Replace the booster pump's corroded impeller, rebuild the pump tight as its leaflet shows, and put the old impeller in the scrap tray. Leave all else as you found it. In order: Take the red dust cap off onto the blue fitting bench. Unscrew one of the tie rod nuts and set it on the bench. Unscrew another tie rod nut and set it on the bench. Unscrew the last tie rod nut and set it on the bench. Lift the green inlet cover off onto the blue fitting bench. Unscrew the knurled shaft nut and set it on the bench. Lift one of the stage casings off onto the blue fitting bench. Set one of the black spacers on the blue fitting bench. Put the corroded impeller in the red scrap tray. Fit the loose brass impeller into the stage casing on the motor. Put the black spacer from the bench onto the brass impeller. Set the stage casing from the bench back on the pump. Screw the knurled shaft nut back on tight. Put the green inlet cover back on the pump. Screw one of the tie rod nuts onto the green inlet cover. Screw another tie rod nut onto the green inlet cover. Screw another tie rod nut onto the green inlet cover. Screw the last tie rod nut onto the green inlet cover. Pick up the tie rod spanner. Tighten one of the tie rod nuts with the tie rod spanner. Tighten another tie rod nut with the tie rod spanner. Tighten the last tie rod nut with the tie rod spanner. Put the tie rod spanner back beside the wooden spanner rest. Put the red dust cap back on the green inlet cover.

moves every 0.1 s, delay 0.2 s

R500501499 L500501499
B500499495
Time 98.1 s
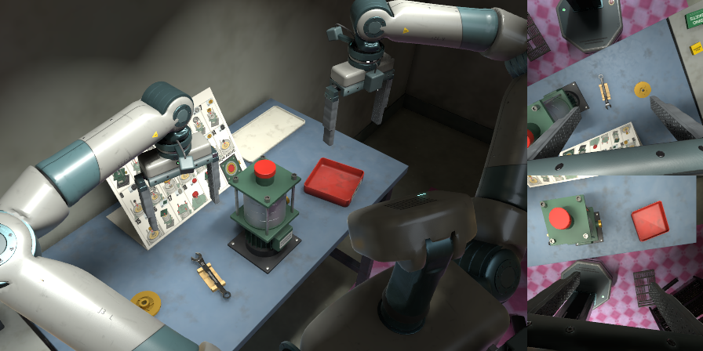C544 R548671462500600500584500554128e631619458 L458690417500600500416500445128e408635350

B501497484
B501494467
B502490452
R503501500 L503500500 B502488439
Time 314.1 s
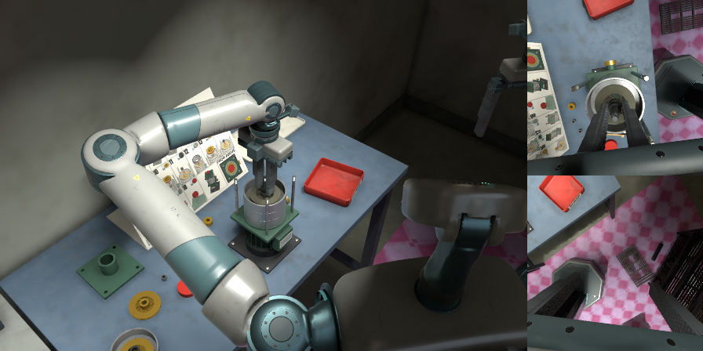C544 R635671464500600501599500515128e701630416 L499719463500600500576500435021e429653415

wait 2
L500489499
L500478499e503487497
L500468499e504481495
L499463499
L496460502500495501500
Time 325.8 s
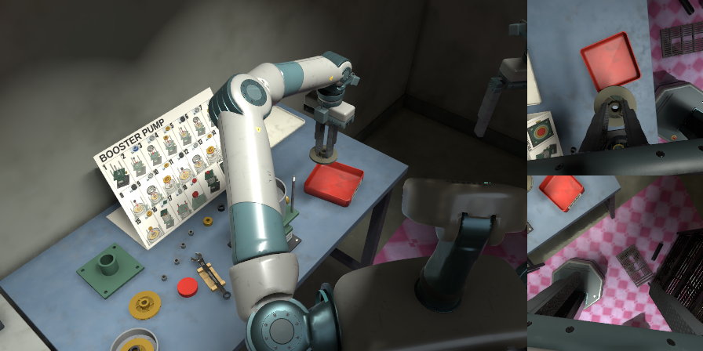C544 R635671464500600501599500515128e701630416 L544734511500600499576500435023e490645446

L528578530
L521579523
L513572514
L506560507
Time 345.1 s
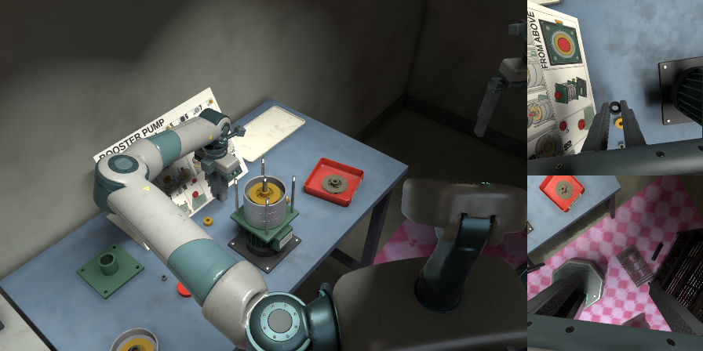C544 R635671464500600501599500515128e701630416 L466749491500600501576501435020e426667417

L502420476
L502420476
L506421475
L511423473
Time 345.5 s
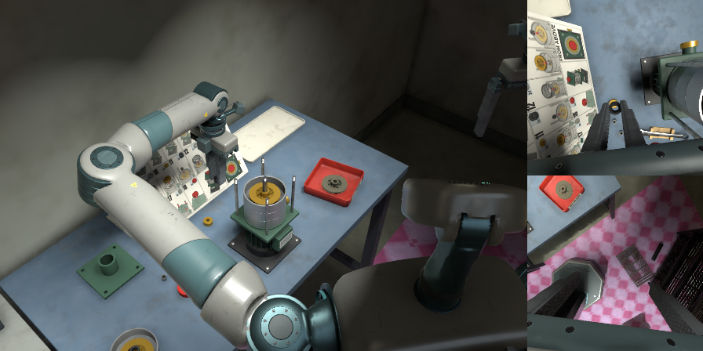C544 R635671464500600501599500515128e701630416 L467725485500600501576500435020e424655411

L522430469e505465486
L535439466e509465490
L550457464e513468496
L562473463
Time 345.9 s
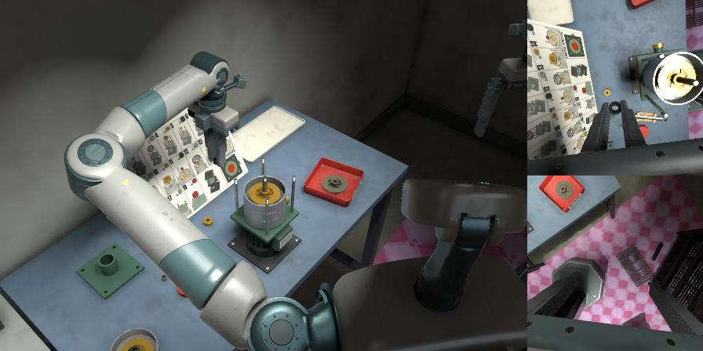C544 R635671464500600501599500515128e701630416 L472703477500600501576500435020e425645406

L568491465
L566505468
L551519475
L533528483
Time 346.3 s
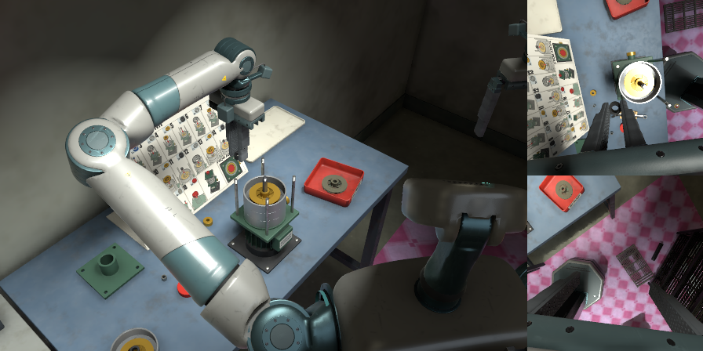C544 R635671464500600501599500515128e701630416 L488697468499600501576501435020e430638408

L517526491
hold
hold
hold
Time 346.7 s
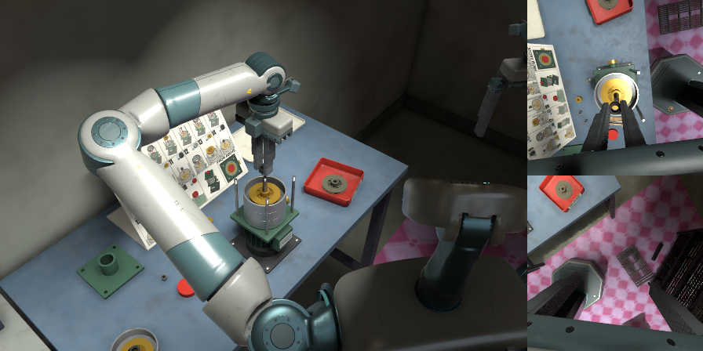C544 R635671464500600501599500515128e701630416 L499703463500600500576500435020e432639411

hold
hold
L500508500e501499500
L500516501e500504502
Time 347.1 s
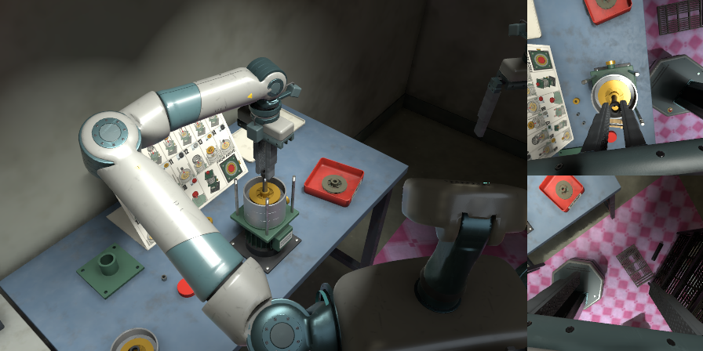C544 R635671464500600501599500515128e701630416 L499705463500600500576500435020e432640411

L500529502e498510504
L499537501
L499536500
L500530500
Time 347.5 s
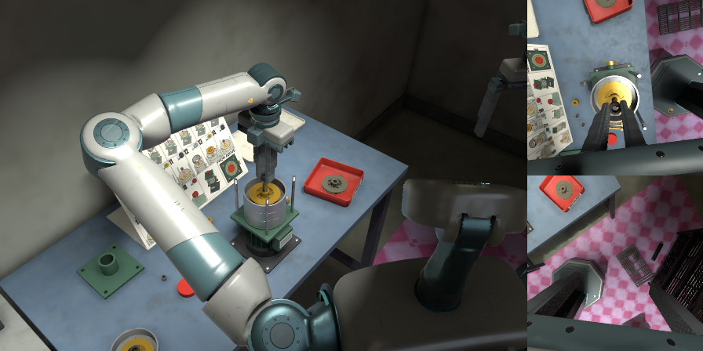C544 R635671464500600501599500515128e701630416 L499712463500600500576500435020e432642412

L500520500
L500513500
hold
hold
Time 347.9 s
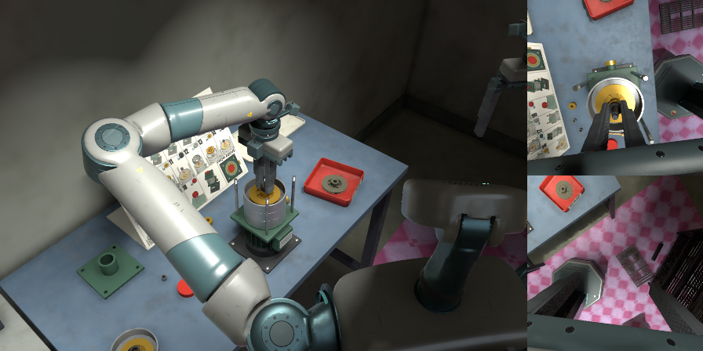C544 R635671464500600501599500515128e701630416 L499719463500600500576500435020e431645413

L500502500501500500500
hold
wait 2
L500502499500500500514
hold
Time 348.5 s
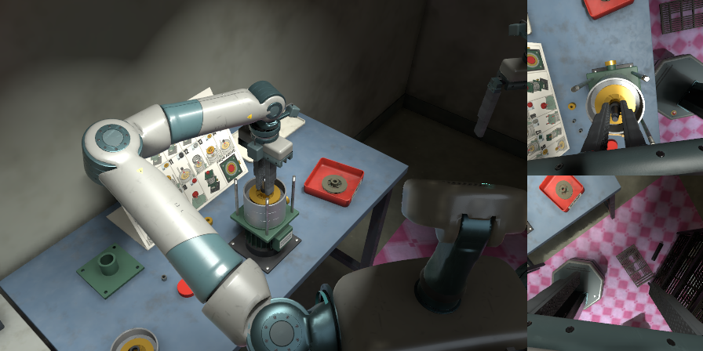C544 R635671464500600501599500515128e701630416 L499719463500600500576500435020e430646413

hold
L500500499
hold
hold
hold
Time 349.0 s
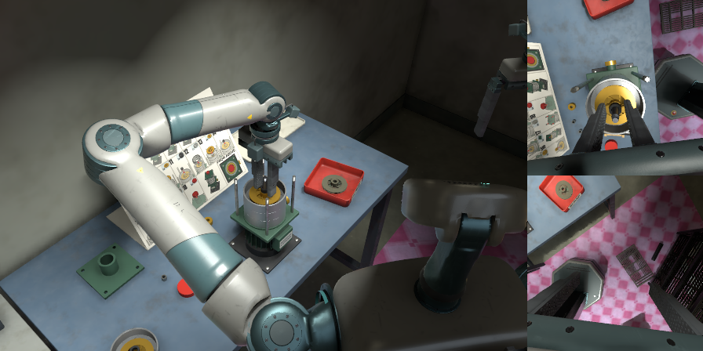C544 R635671464500600501599500515128e701630416 L499719463500600500576500435034e430646414

L500490499
L500479499
L500470499
L499466498
L497462495e502481490
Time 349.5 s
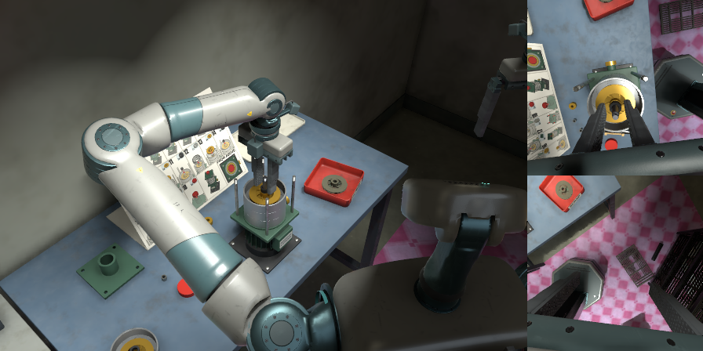C544 R635671464500600501599500515128e701630416 L499715463500600500576500435034e431644413

L491460489500500500503
L478468474
L463479458500500500512
L452493446
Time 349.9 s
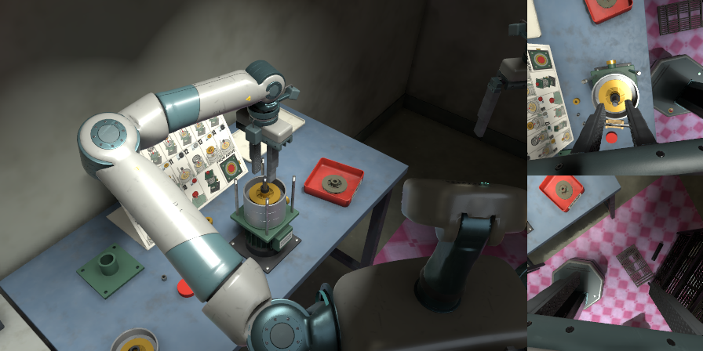C544 R635671464500600501599500515128e701630416 L497703461500600501576500435037e430639408

L446502440500500500513e453518438
L446512438e454525435
L447520439499500501514e455532434
L448529440e459540435
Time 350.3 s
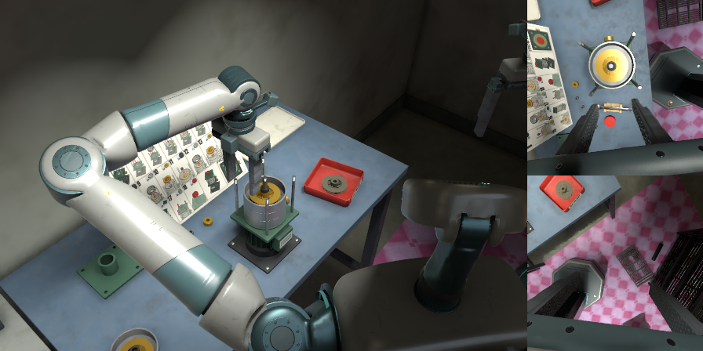C544 R635671464500600501599500515128e701630416 L480702442501600501576500435075e416643391

L449536442499500501513e463546434
L451542444e467551433
L452545445499500500513e472555430
L453547446
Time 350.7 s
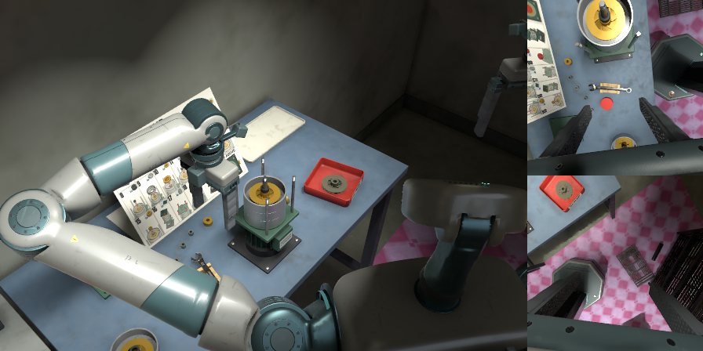C544 R635671464500600500599500515128e701630416 L465713425500600501576501435101e404656371

L454548447499500500514
L454548447
L455548447500500501512
L454548447
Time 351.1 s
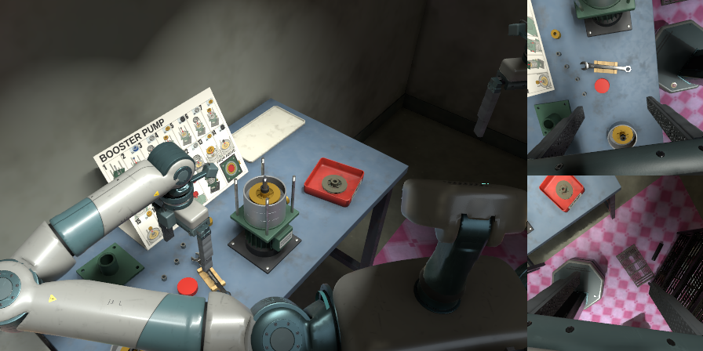C544 R635671464500600501599500515128e701630416 L451727410501600501576500435127e398675348

L454548447
L454548447e521561417
L455548447
L458550450e532541423
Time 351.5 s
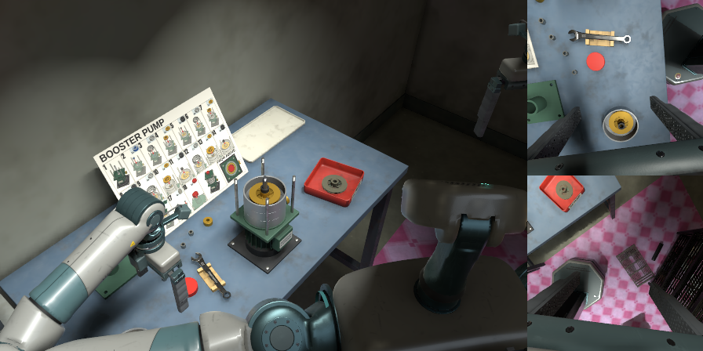C544 R635671464500600501599500515128e701630416 L437741394501600501576500435128e401694323

L462552455e531518430
L471550467e524502447
L481545478e517499465
L490532489
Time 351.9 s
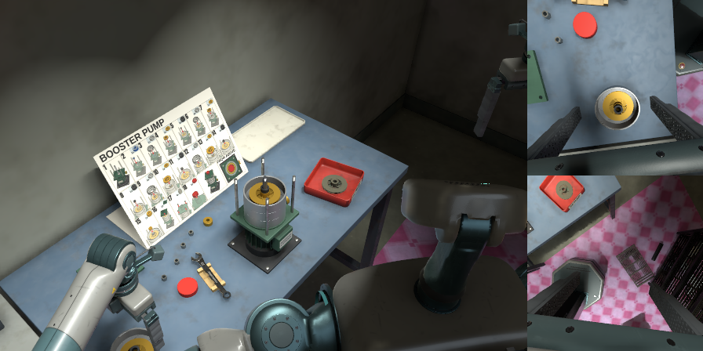C544 R635671464500600501599500515128e701630416 L426756382501600501576500435128e410703301

hold
hold
hold
hold
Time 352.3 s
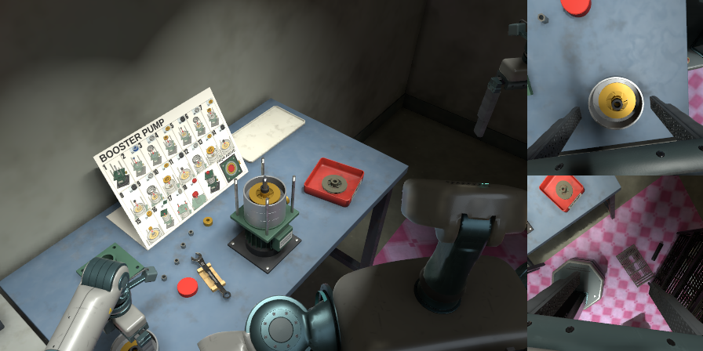C544 R635671464500600501599500515128e701630416 L425762380500600501576500435128e412703296

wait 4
L501501501
hold
hold
hold
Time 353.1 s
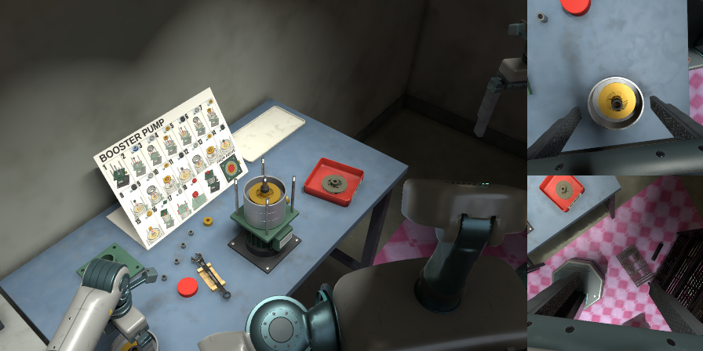C544 R635671464500600501599500515128e701630416 L425762380500600501576501435128e412703296

L500500499
hold
L500502499
L500512498
L501522497
L501525497
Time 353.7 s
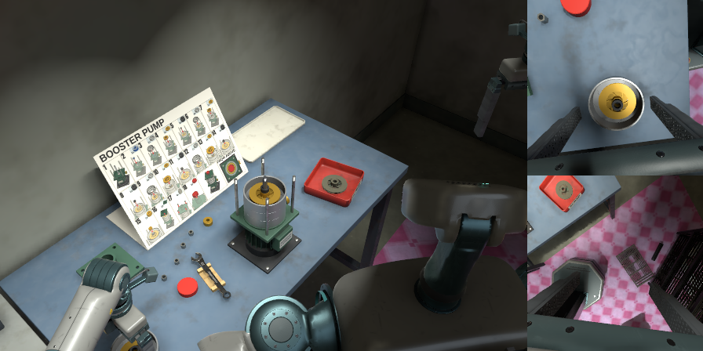C544 R635671464500600501599500515128e701630416 L425764380500600501576501435128e412703296

L501522498
L500516499
L500510499
Le501503500
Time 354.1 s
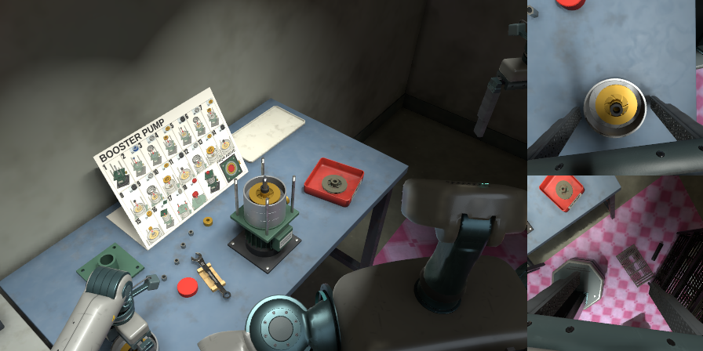C544 R635671464500600501599500515128e701630416 L425769380500600500576500435128e413703295

hold
hold
L500501500500499500460
L500501500500499500460
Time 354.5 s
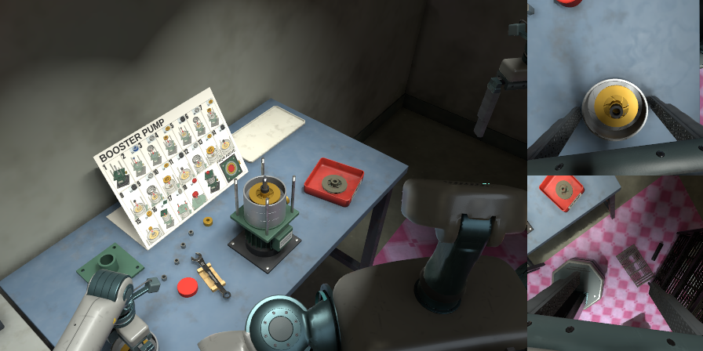C544 R635671464500600501599500515128e701630416 L425771379500600501576501435125e413703295

L500501500500500500460
L500501500500500500490
L500501500500500500490
L500501500500500500490
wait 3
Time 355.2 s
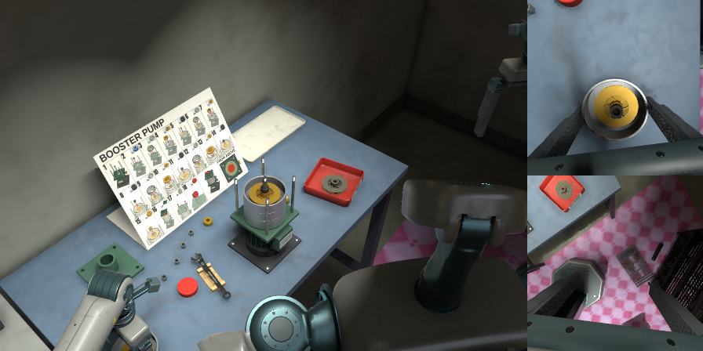C544 R635671464500600501599500515128e701630416 L425771380500600500576501435110e413703295

hold
L501487501
L504473504e496498507
L511456516e487493523
L520444528e478487542
L527441540
L532441547
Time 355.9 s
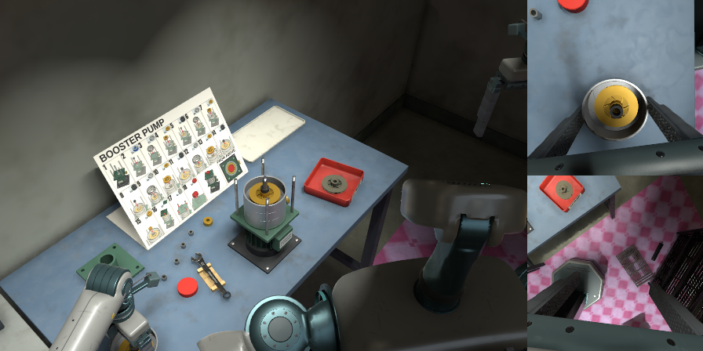C544 R635671464500600501599500515128e701630416 L426763382500600501576500436110e410702300

L534442550
L536443551
L536443552
L536443553
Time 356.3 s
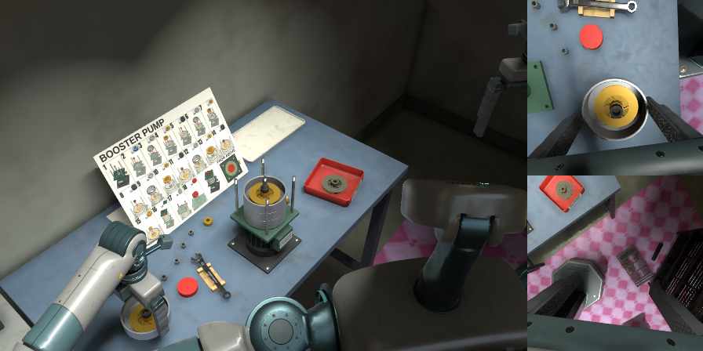C544 R635671464500600501599500515128e701630416 L435746396500600500576500435110e401691322

L536444553
L536444552
L536444552e507450575
L536444552e512448570
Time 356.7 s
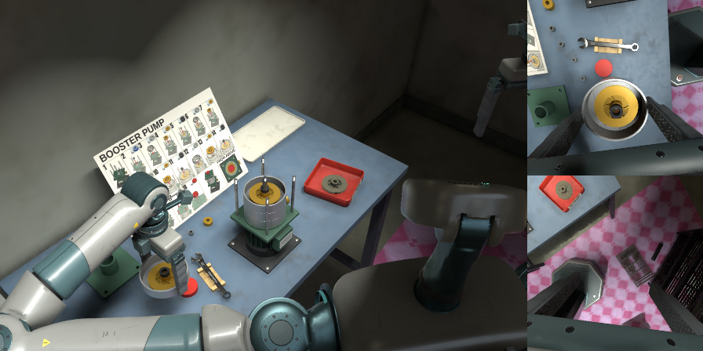C544 R635671464500600501599500515128e701630416 L446727414500600500576500435110e398678347

L536444552e518447568
L537444552e522449565
L540447552e527451564
L545451551e532453563
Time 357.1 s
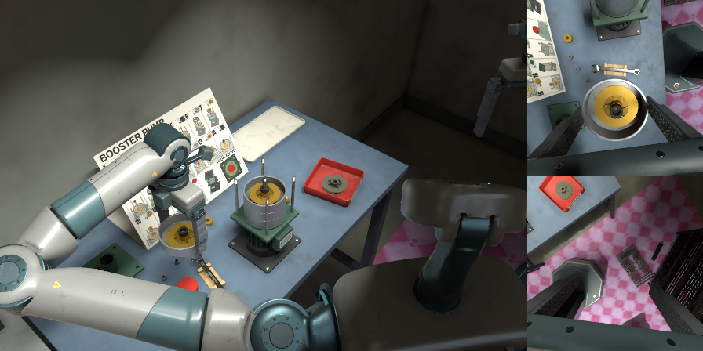C544 R635671464500600501599500515128e701630416 L457711430500600500576500435110e402662368

L551458550e537456563
L557466548e541460562
L563476546e544465561
L568485543e547470560
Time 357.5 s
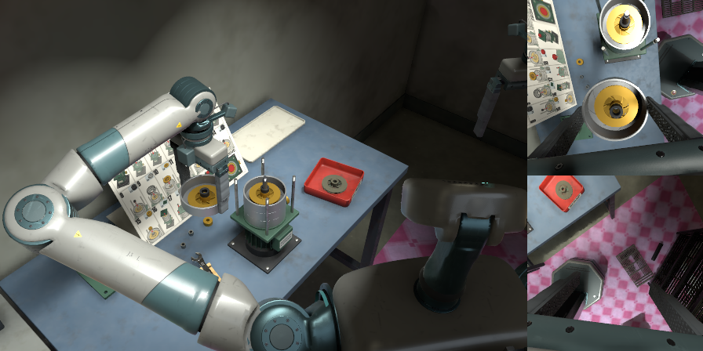C544 R635671464500600501599500515128e701630416 L469699444500600500576500435110e412649387

L570496539e547477557
L566506534e545484552
L551518525e533495540
L533526516e519504527
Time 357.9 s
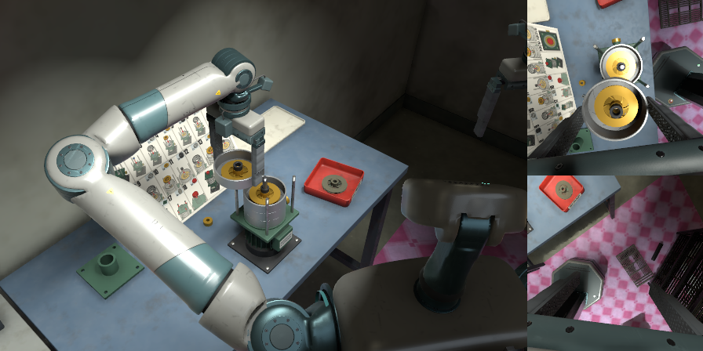C544 R635671464500600501599500515128e701630416 L488695457499600500576500435110e426641405

L516523507e508508515
L506515502e502506506
Le499503501
hold
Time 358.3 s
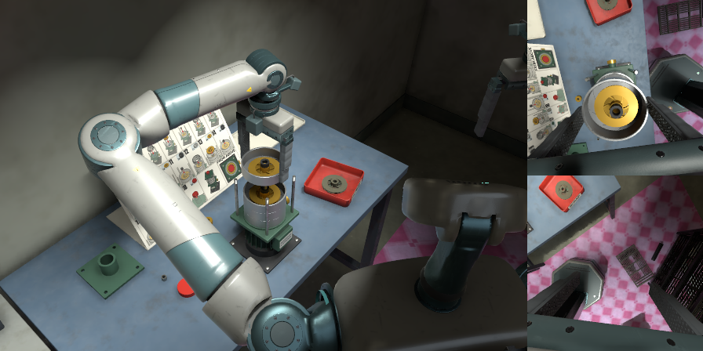C544 R635671464500600501599500515128e701630416 L499702463499600500576501435110e431642412

hold
hold
hold
hold
L500498498
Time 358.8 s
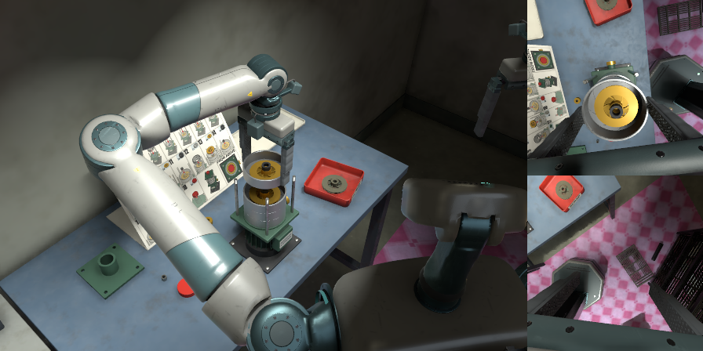C544 R635671464500600501599500515128e701630416 L499703463500600500576501435110e431642412

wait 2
L498498500
L497499501
L497505501
L498511500
L499516499
L500519499
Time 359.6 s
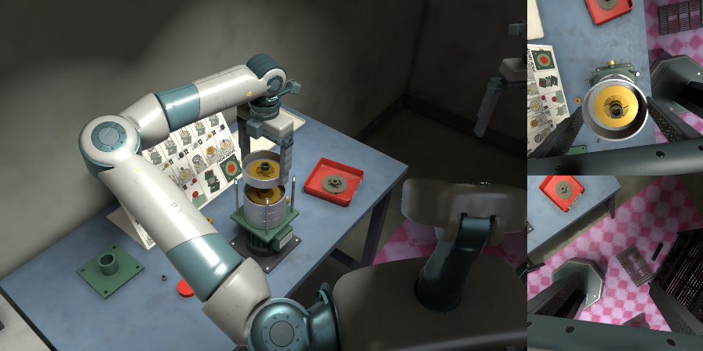C544 R635671464500600501599500515128e701630416 L498703463500600500576501435110e431643412

L501525498
L502530498e497513504
L502528497e497512504
L502523498e498509503
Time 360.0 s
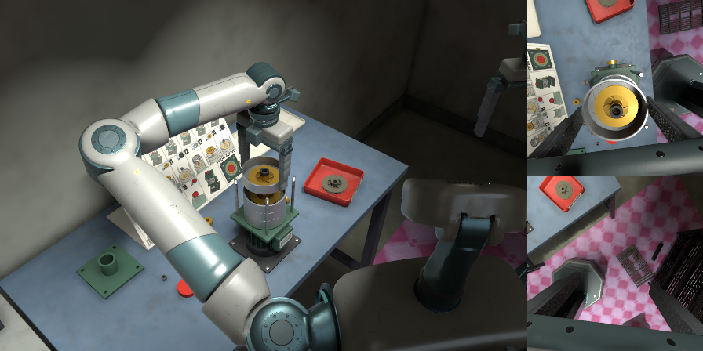C544 R635671464500600501599500515128e701630416 L499711463500600501576501435110e430647413

L501514498e499506502
L501508498e499503501
L500504499e499502500
hold
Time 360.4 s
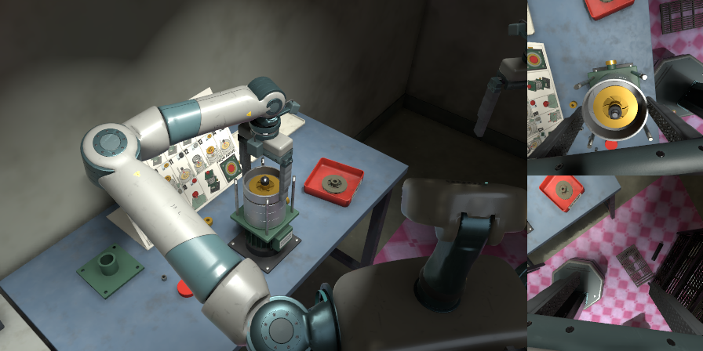C544 R635671464500600501599500515128e701630416 L499717463500600500576501435110e429649414

hold
L500502499500500500518
hold
hold
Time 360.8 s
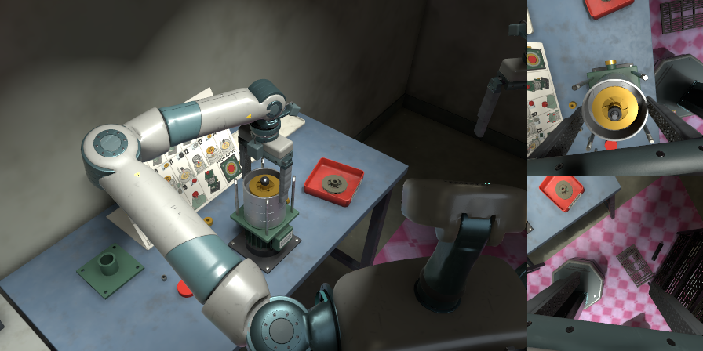C544 R635671464500600501599500515128e701630416 L499717463500600501576501435115e429649414

hold
hold
hold
L500490499
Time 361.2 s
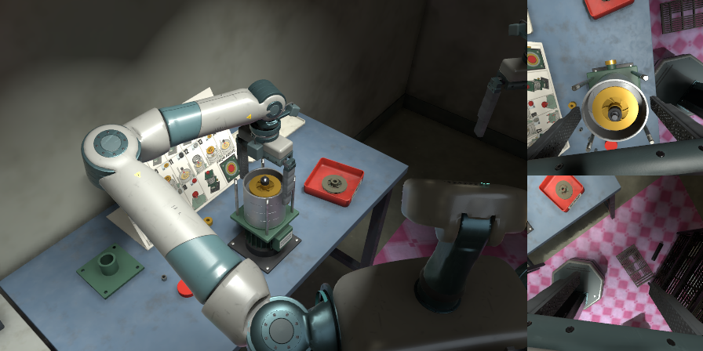C544 R635671464500600501599500515128e701630416 L499718463500600500576501435128e429650414

L500478498
L500468499
L498464500500498500500
L490462509500490500500e503481493
L479463520500482500500e503482493
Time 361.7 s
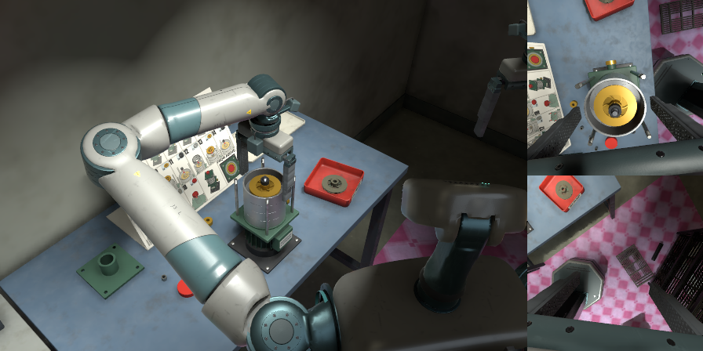C544 R635671464500600501599500515128e701630416 L499710463500600501576501436128e430646413

L464472536500475499500e502488495
L451484548500472500490
L442494556500470500500
L438501556500470500476
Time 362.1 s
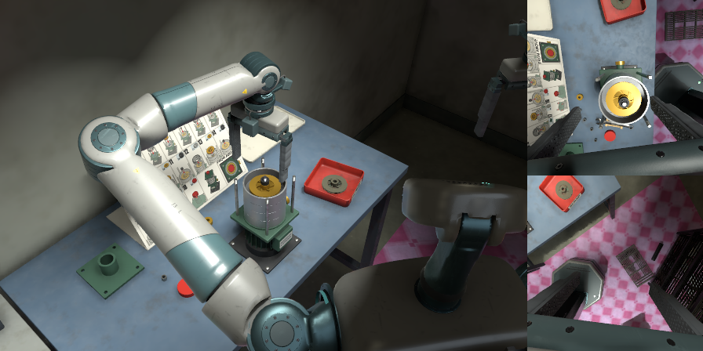C544 R635671464500600501599500515128e701630416 L493701469500600500586500450128e431642412

L440517545501469500500
L445535531501469501481
L456557514501469501500
L466572501501469501480e480530492
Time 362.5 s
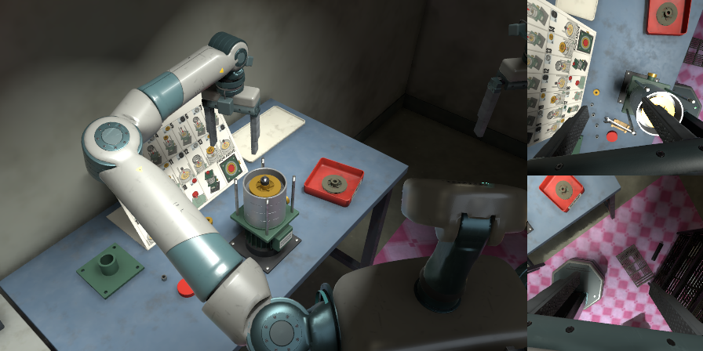C544 R635671464500600501599500515128e701630416 L473704486501600500599499483079e430646413

L475581493501470501500e479532491
L480585488501470501481e480532490
L482586487501470500500
L483587487500469500500
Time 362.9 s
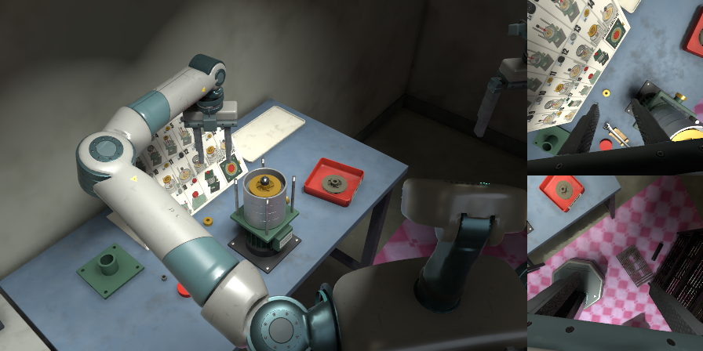C544 R635671464500600501599500515128e701630416 L464723487500600500599500511045e424656411

L484586487500469499500
L487583489500470500500
L490573491501472500500e494530500
L494560494501475500500
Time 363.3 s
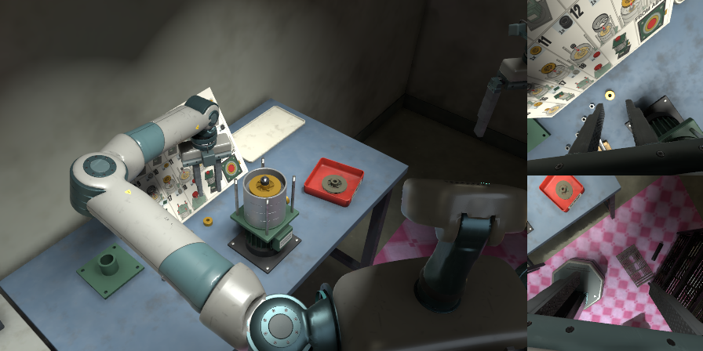C544 R635671464500600501599500515128e701630416 L459749483500600500591500542040e420667410

L497540496501482500500
hold
L500509499
hold
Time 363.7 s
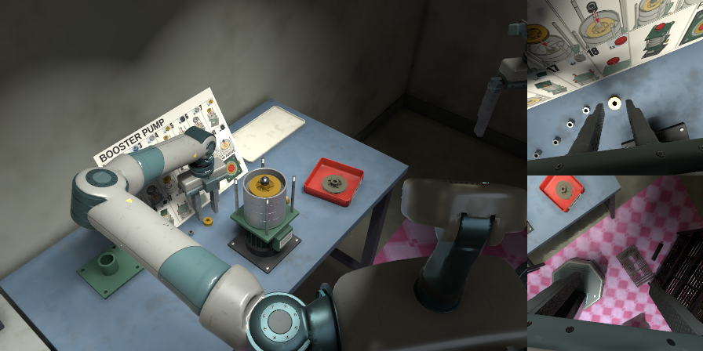C544 R635671464500600501599500515128e701630416 L457766482500600500578500563040e419673410

hold
hold
hold
hold
L500507499
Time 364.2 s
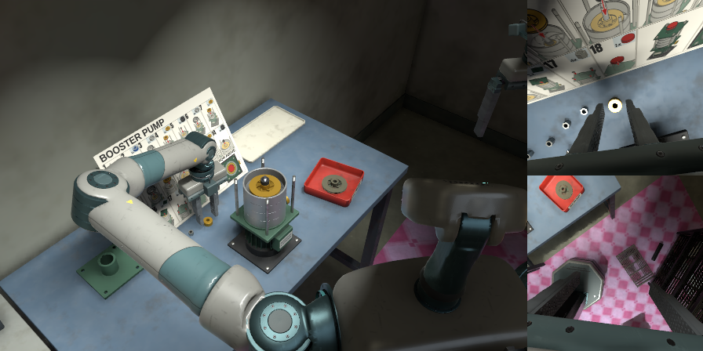C544 R635671464500600501599500515128e701630416 L457767482500600501576500565040e419673410

L500513499
L500515499
L500513499
L500509499
hold
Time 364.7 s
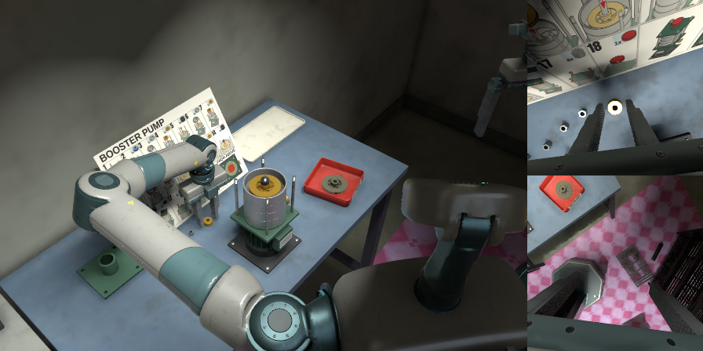C544 R635671464500600501599500515128e701630416 L457771481500600500576500565040e419675411

hold
hold
L500501499500500500460
hold
